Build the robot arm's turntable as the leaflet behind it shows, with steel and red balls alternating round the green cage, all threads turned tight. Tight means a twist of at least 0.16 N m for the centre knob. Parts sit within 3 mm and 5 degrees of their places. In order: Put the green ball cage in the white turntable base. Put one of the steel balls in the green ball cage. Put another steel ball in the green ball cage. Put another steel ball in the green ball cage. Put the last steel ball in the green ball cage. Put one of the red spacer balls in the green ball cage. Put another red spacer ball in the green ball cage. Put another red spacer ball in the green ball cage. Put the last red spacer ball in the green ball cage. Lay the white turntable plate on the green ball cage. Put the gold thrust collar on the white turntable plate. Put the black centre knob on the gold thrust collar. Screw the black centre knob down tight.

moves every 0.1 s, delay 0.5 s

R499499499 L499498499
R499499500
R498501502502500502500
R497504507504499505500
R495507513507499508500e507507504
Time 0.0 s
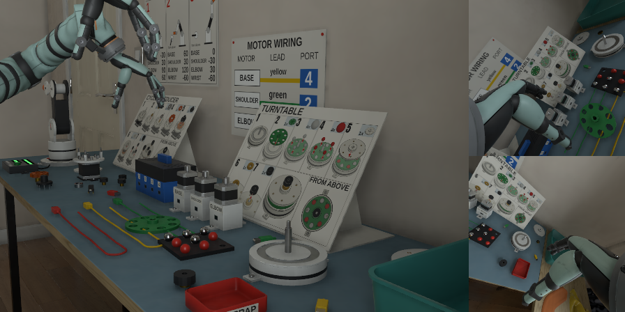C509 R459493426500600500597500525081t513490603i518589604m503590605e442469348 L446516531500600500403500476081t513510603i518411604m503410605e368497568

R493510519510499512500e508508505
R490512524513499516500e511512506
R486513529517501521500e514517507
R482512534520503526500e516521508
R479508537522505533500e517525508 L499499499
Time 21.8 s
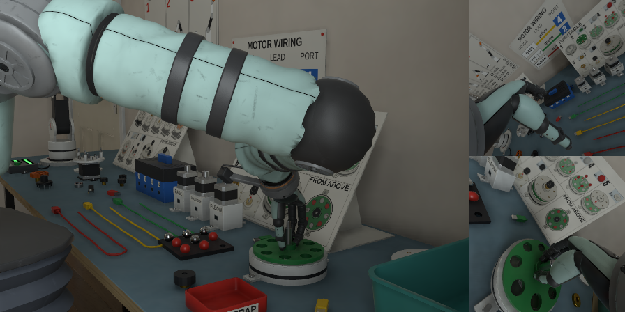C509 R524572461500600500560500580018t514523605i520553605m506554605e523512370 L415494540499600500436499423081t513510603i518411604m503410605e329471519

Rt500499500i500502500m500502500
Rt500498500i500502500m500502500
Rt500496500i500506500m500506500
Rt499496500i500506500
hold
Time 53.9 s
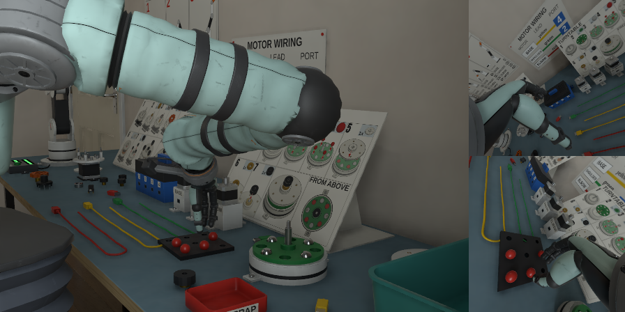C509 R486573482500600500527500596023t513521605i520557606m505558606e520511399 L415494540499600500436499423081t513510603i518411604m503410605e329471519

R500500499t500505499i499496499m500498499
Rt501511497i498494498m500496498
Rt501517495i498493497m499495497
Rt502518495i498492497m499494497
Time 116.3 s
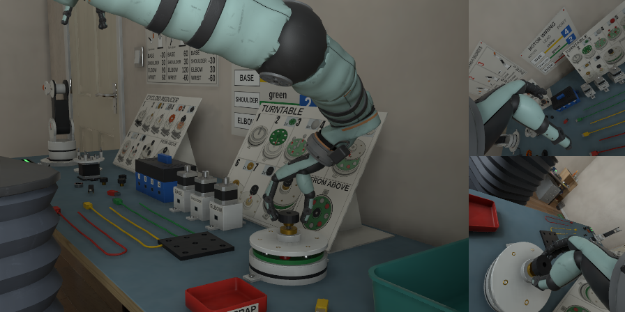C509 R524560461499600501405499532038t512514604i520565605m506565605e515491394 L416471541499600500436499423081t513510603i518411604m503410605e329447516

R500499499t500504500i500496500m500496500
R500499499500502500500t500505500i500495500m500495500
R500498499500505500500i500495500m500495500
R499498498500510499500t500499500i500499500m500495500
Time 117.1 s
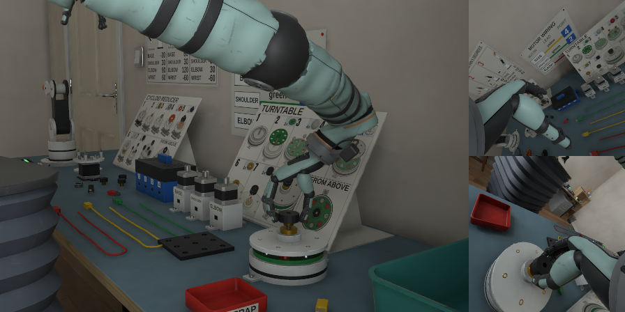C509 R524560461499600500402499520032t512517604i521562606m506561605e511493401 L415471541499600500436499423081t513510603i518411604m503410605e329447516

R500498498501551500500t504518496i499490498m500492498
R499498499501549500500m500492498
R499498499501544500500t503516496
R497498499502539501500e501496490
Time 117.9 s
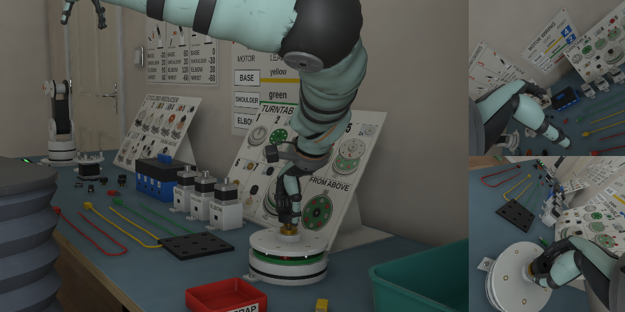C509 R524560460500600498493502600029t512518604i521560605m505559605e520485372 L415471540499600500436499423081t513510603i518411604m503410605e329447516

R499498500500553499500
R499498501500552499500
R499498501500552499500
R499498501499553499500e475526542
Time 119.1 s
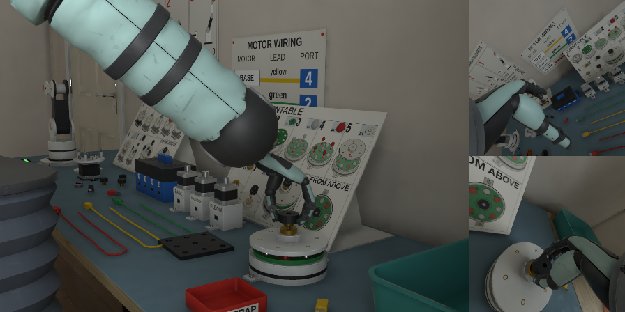C509 R524560460500600500596501473029t511518604i521559606m505559605e501515391 L416471541499600500436499423081t513510603i518411604m503410605e329447516

hold
R499498499
hold
hold
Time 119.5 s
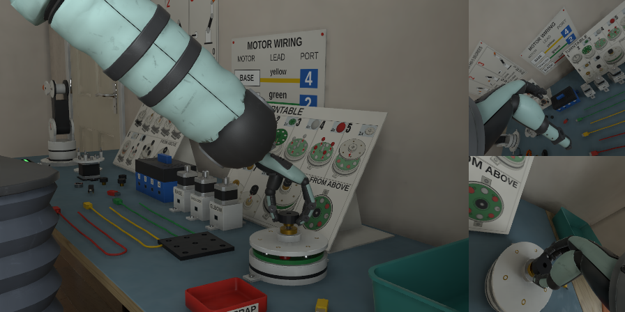C509 R524560460499600500596501473029t512518604i521560606m505559605e501515391 L415471540499600500436499423081t513510603i518411604m503410605e329447516

hold
hold
hold
hold
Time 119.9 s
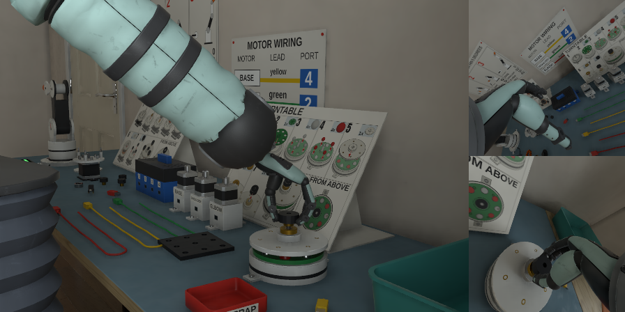C509 R524560460499600500596501473029t512518604i521560606m505559605e501515391 L415471540499600500436499423081t513510603i518411604m503410605e329447516

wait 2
R500498500500499500500t502510498i499495499m500496499
R500498501500498499500t500501500i500499500m500499500
R500498501500496499500t500499500i500501500m500501500
R499498501500491500500t500499500i500502500m500502500
R500498501500474500500t501498500i500502500m500502500
R500499499500457500500t501497500i500503500m500502500
R500499498500450501500t500497500i500503500m500502500
R500498498501448501500e523470465
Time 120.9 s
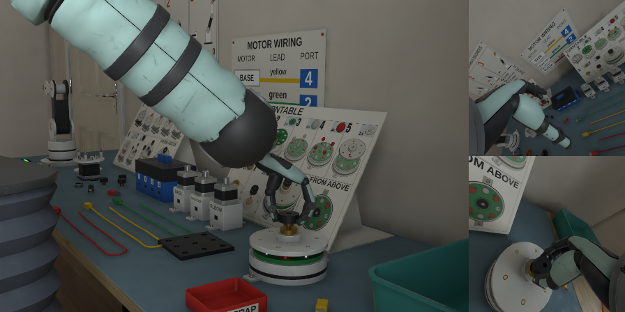C509 R524560460500600500597500475030t512517604i521560606m505559606e501515391 L415471540499600500436499423081t513510603i518411604m503410605e329447516

R500498498501447501500t500499500m500502500
R500498498501447501500t500501500
R499499498501448501500t500501500i499500500
R499499498500450501500
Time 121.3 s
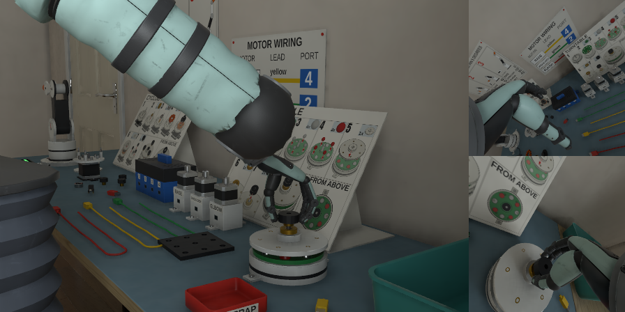C509 R524561461500600499598500521036t513514604i521563606m505563606e510508379 L415471541499600500436499423081t513510603i518411604m503410605e329447516

R501498499501455501500e513464509
R502497499501460501500
R503496499500461501500e500501511
R501497500500455501500
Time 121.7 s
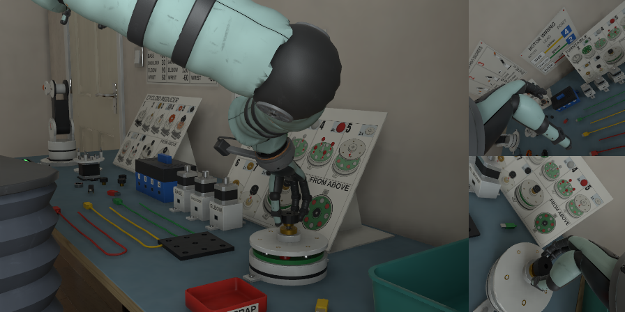C509 R524561461500600499561500579039t512513604i521565606m505565606e515498370 L415471540499600500436499423081t513510603i518411604m503410605e329447516

R499498500501449501500
R498498500501448501500
R499498500500448501500
R499498500499448501500
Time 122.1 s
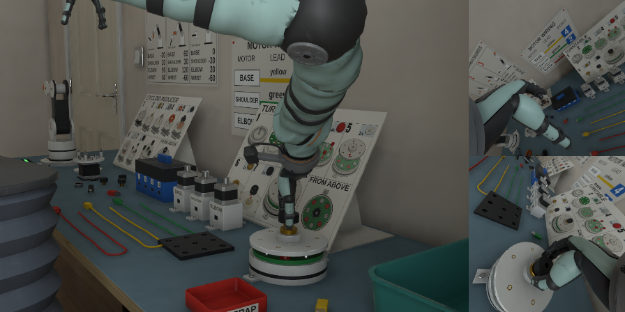C509 R524561460501600499497501600038t512514604i520565606m505565606e520485372 L416471540499600500436499423081t513510603i518411604m503410605e329447516

R498498500499454500500
R498497499499474499500
R499497498499492499500
hold
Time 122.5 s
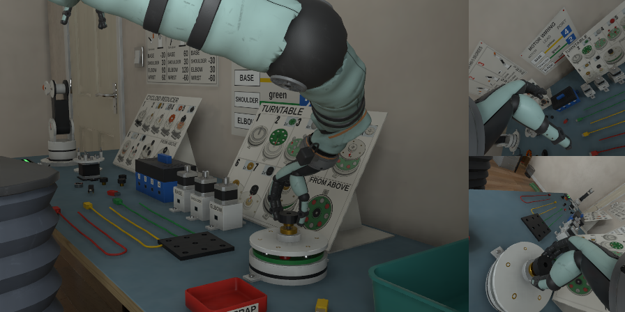C509 R524561460500600500424500565038t512514604i520565606m505565606e516494387 L416471540499600500436499423081t513510603i518411604m503410605e329447516

hold
hold
R499499500t500501500i500498500m500498500
R499499500500502500500t500505500i500494500m500494500
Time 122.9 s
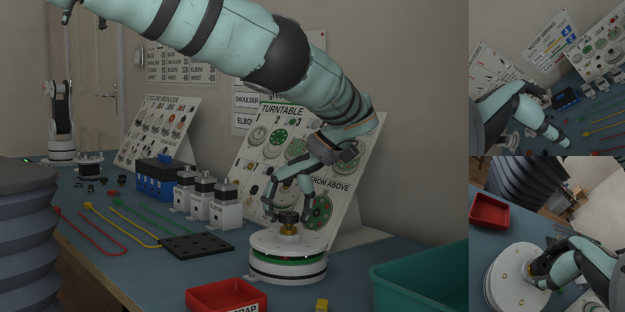C509 R524560461500600501402499519038t512514604i520565606m505565606e511494401 L415472541499600500436499423081t513510603i518411604m503410605e329447516

R499499499500505500500
R499498498500509500500t500505500i500494500m501494500
R500498498500526500500t500499500i500499500e511499472
R500499498500543500500t501506499i500495499m500496498
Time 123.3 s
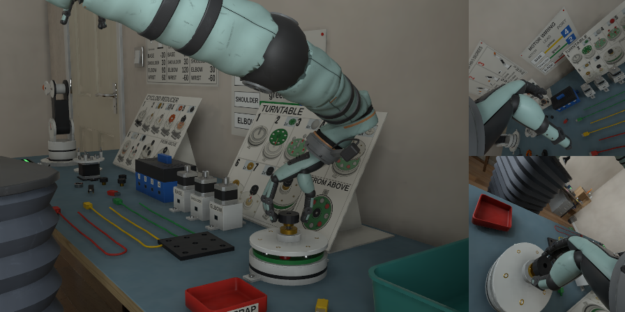C509 R524560460500600500402500518038t512514604i520565606m505565606e511494401 L415471540499600500436499423081t513510603i518411604m503410605e329447516

R500499497500550500500t502513497i499493498m499494497
R500499498501552500500t503518496i499491498m499492497
R500499498501551500500e509484465
R500498498501549500500t503517496i499490498m500491497
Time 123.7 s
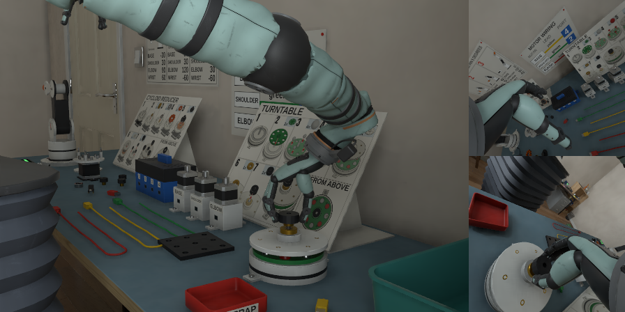C509 R524560461500600500405500531031t512516605i520561606m505560606e514493394 L415471541499600500436499423081t513510603i518411604m503410605e329447516

R499499498501544500500
R497499499501539501500e500500489
R497499499501538501500e493525486
R498499499501543500500
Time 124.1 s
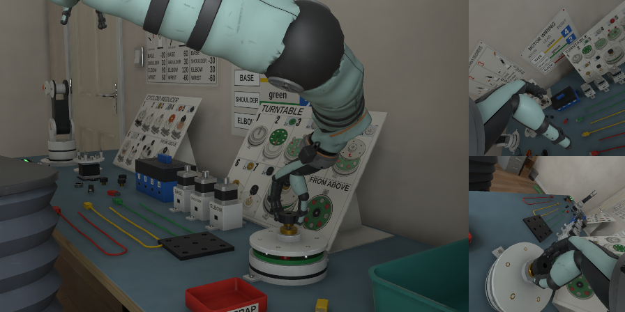C509 R524561461501600499443501582029t512518604i520560606m505559605e518492378 L415471540499600500436499423081t513510603i518411604m503410605e329447516

R499498499500550499500
R499498499500553498500
R498498500500553498500
R498498500500553499500t504516496i498490497
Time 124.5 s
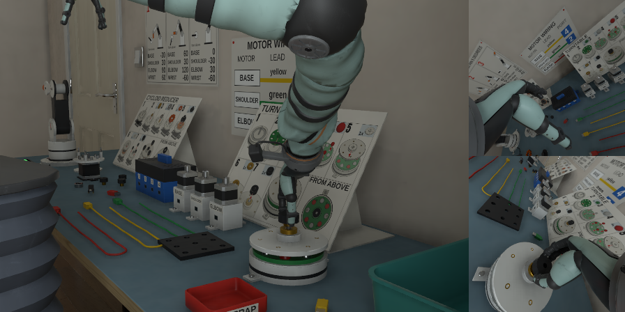C509 R524561460499600499513501599028t511518604i521559606m505559605e519489369 L416471541499600500436499423081t513510603i518411604m503410605e329447516

R499498500500553499500
R499498500500552499500
R499498501499548499500
R498498501499530499500
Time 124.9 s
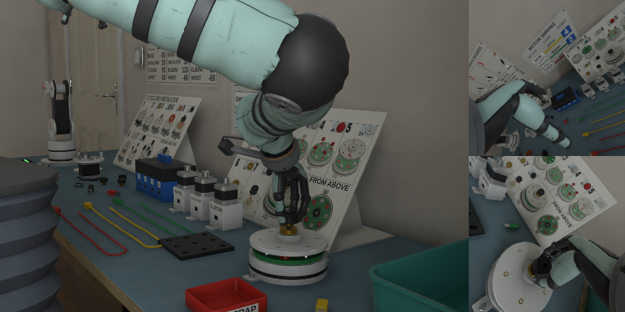C509 R524560460499600500577501564029t512518604i521560606m505559605e513502373 L416471540499600500436499423081t513510603i518411604m503410605e329447516

R498498500499511499500
Rt505517496i498491498
hold
Rt504513497i499493498m500494498
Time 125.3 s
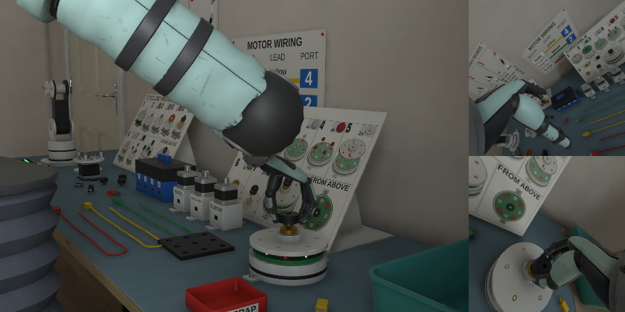C509 R524561460499600501600501500029t512517604i521559605m505558605e506512384 L416471540499600500436499423081t513510603i518411604m503410605e329447516

R499498501500499499500t501504499i500497499m500498499
R499498501500498499500t499499500i501500500m500501500
R499498500500496500500t499499500i500501500m500501500
R499498500500491500500t499498500i500502500m500502500
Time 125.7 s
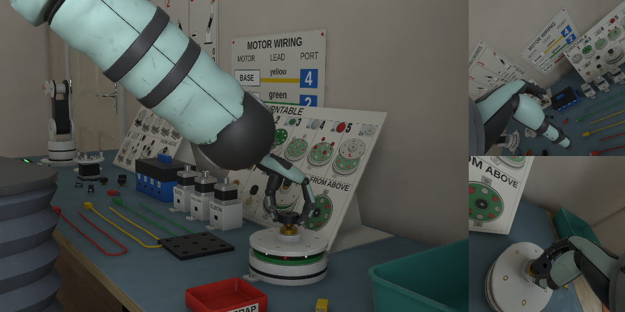C509 R524561460499600500596501473029t512518604i520559605m505559605e501515391 L416471540499600500436499423081t513510603i518411604m503410605e329447516

R500498500500474500500t500497500i500502500m500502500
R500499499500457500500t500497500i500503500m500503500e525477468
R500499498500449500500t500498500i500502500
R500498498500447501500m500502500
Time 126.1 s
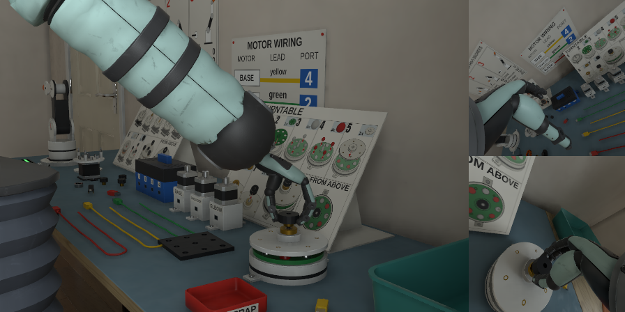C509 R524561460500600500597500475031t512517604i521560605m505560605e501515391 L415471540499600500436499423081t513510603i518411604m503410605e329447516

R500498498500448501500
R500498498501448501500t501500500
R500499499501448501500e515467486
R500499499500449501500
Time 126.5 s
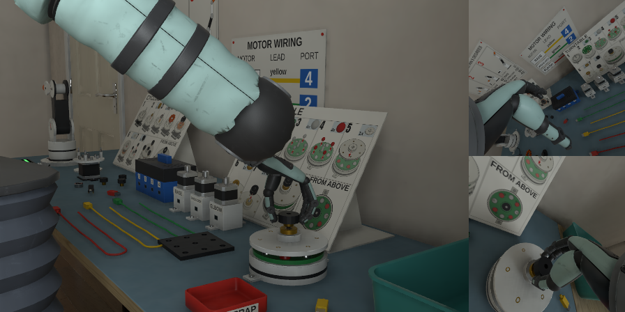C509 R524561461501600500598499521037t512514604i521563605m505563606e510507379 L415471541499600500436499423081t513510603i518411604m503410605e329447516

R501497499500455501500
R502496499501460501500
R502497500501460501500
R501497500500455501500
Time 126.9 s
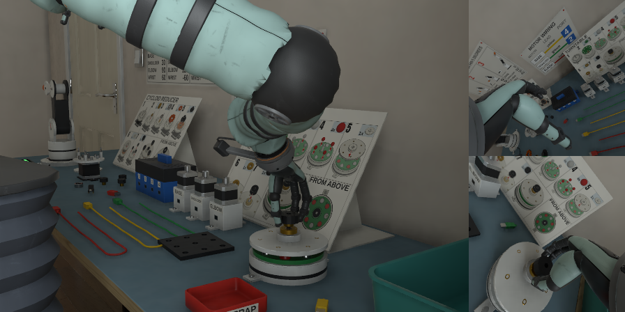C509 R523561460500600499553501585038t512514604i521564605m505565606e517495369 L415471540499600500436499423081t513510603i518411604m503410605e329447516

R499498500500450501500m501500500
R499498500501448502500
R499498500500448501500i499500500
R498498501500448500500
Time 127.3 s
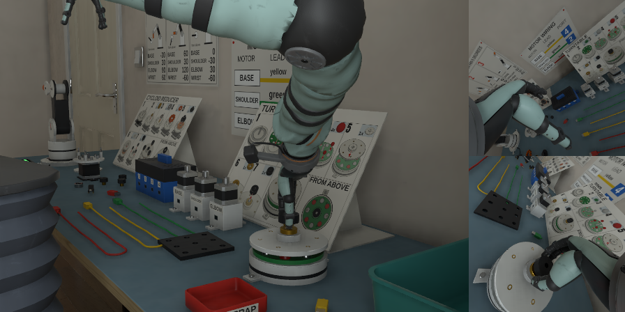C509 R524561460501600499497501600038t513514604i521564605m505565606e520486371 L416471540499600500436499423081t513510603i518411604m503410605e329447516

R498497500499454500500
R498497499499474500500
R498498499499491500500
hold
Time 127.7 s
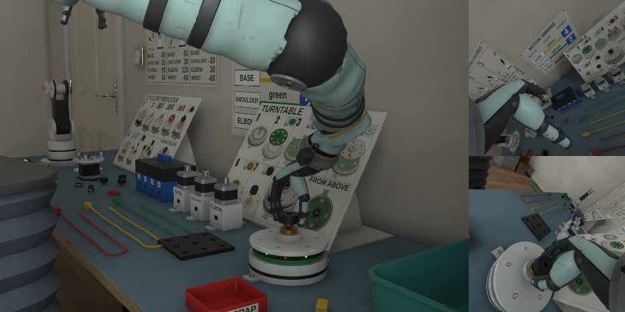C509 R524561460500600500431500572038t513514604i521564605m506565606e517493382 L416471540499600500436499423081t513510603i518411604m503410605e329447516

hold
R500498498500502499500t500504500i500496500m500496500
R500498498500503499500t500505500i500495500m500494500
R500499498500504500500i500495500
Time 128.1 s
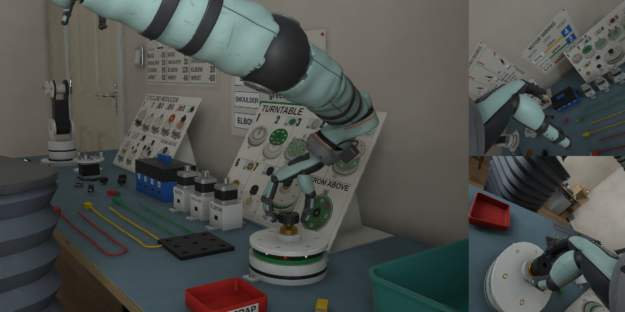C509 R524561461499600501402499519038t513513604i520564605m506565606e511494402 L415472541499600500436499423081t513510603i518411604m503410605e329447516

R500499499500509500500t500504500i501500500m500499500
R500499499499526500500t500503500i500498500m499497499
R500499498500543500500t501509499i499495499m499494498e516498454
R500499497501550500500t502515497i499491498m499492497
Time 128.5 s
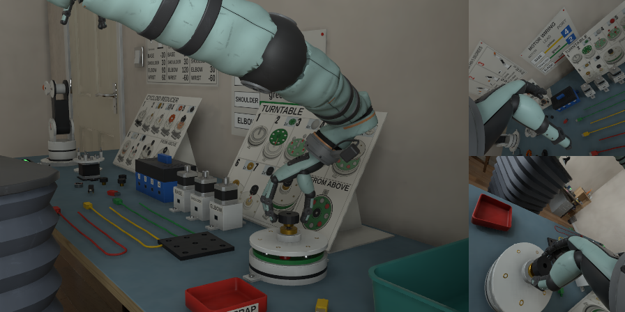C509 R524560460500600500402500519035t513515604i520563605m506563606e511493401 L415471540499600500436499423081t513510603i518411604m503410605e329447516

R499498497501552500500t503515496
R499499498501551500500t503516496i499490498m500491497
R499499498501549500500
R498498498501544500500t504515497
